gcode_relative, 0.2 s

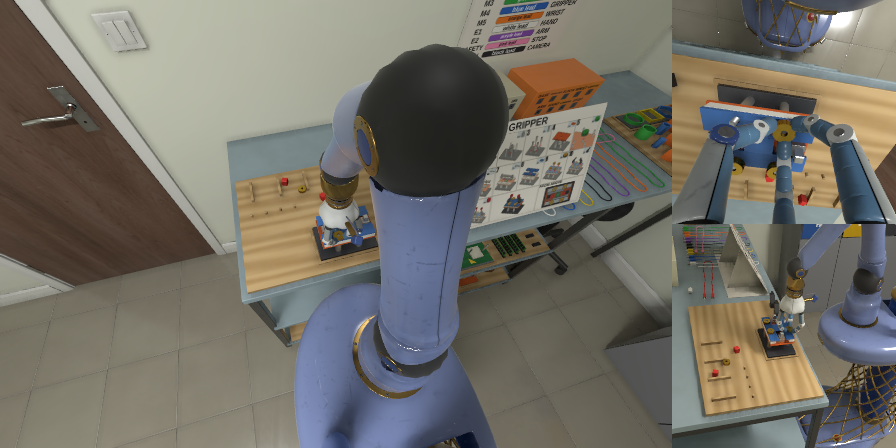R 359 28 108, 0 0 -100, 35 94 0, 19, tips 0 -17 146, 16 8 146, -15 9 146. Base. Head -15 57. Camera 8 132 728, 52 -14 -84, -27 -96 0

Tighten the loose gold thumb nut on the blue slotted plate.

G91 G1 X0.7 Y-0.1 Z0.5 A0.0 B0.4 C-23.7 S4.4
